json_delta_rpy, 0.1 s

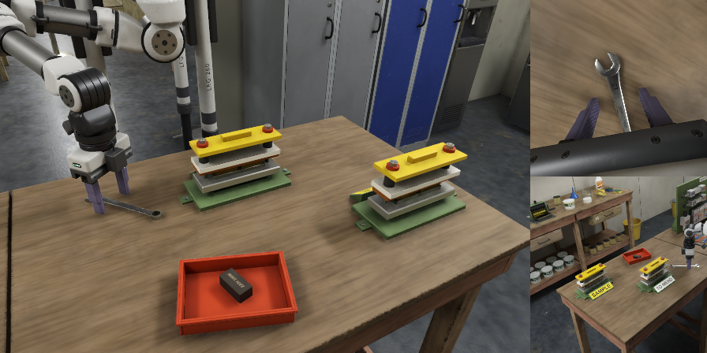R 565 -217 876, 0 0 -100, -63 78 0, 60. Base. Camera 1266 -249 1343, -74 40 -55, 47 88 1

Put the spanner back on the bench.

{"arm": {"position": {"x": -0.4, "y": 0.2, "z": 19.6}}}
